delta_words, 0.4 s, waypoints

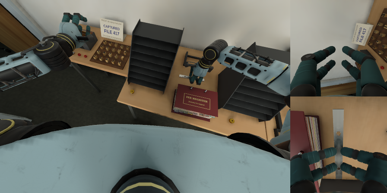R 291 539 347, 0 100 2, 21 -2 98, 6, tips 19 -11 108, 19 11 109, -19 11 109, -19 -11 108. L -269 282 456, 6 17 98, -1 99 -17, 13, tips 19 15 131, 19 -15 131, -19 -15 131, -19 15 131. Base. Head 4 67. Camera 614, 0 92 39, 100 0 0

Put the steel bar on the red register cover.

R right 24 up 39 near 66 tipnear 1 cw 2 close 6t500508494i500488490m500488490r500512491 L near 1 tipaway 0t500499500i500500500m500500500r500500500 B500500500
